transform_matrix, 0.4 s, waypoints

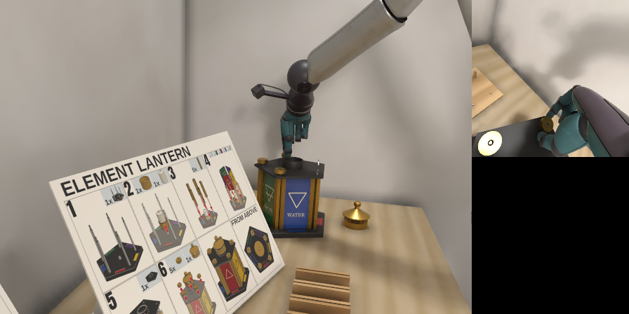R 533 -308 965, -1 0 -100, 21 -98 0, 16, tips 17 25 125, 15 66 126, 7 44 70, -10 42 62, -21 40 56. Base. Camera 432 821 1255, 20 -94 -26, -98 -21 3
matrix: 0.978 0.209 -0.005 0.533 0.209 -0.978 -0.003 -0.308 -0.006 0.002 -1.000 0.965; gripper: 0.016; thumb: 0.017 0.025 0.125; index: 0.015 0.066 0.126; middle: 0.007 0.044 0.070; ring: -0.010 0.042 0.062; little: -0.021 0.040 0.056
base: 0.000 0.000 0.000

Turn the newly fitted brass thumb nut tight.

matrix: 0.978 0.208 -0.006 0.533 0.208 -0.978 -0.003 -0.308 -0.006 0.001 -1.000 0.965; gripper: 0.005; thumb: 0.000 0.033 0.124; index: 0.032 0.059 0.125; middle: 0.007 0.044 0.069; ring: -0.010 0.042 0.061
base: 0.000 0.000 0.001
